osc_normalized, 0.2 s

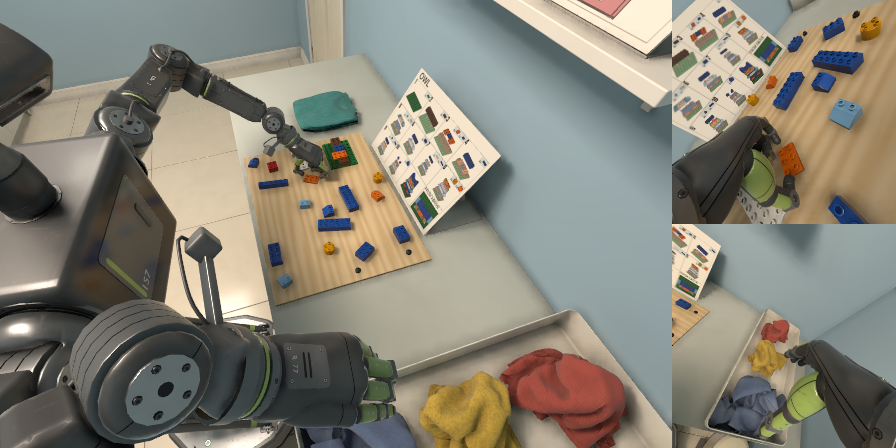R 370 -261 414, 0 0 -100, 100 0 0, 96, tips 15 -12 123, 21 106 124, 4 106 125, -13 107 122, -28 104 102. L 403 447 18, 0 -1 -100, -92 40 0, 32, tips 15 -15 108, 15 -80 110, 6 -43 75, -10 -40 66, -21 -39 59. Base. Camera 377 -349 820, 7 59 -80, 99 -16 -3

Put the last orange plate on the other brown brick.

[0.000, 0.000, 0.000, 0.000, 0.000, 0.000, -1.00, 0.000, 0.000, 0.000, 0.000, 0.000, 0.000, 0.000, 0.000, 0.000, 0.000, 0.000, 0.000, 0.000, 0.000, 0.000, -0.001, -0.001, -0.057, 0.000, 0.000, 0.000, 0.33, 0.000, 0.000, 0.000, 0.000, 0.000, 0.000, 0.000, 0.000, 0.000, 0.000, 0.000, 0.000, 0.000, 0.000, 0.000, 0.000, 0.000, 0.000]
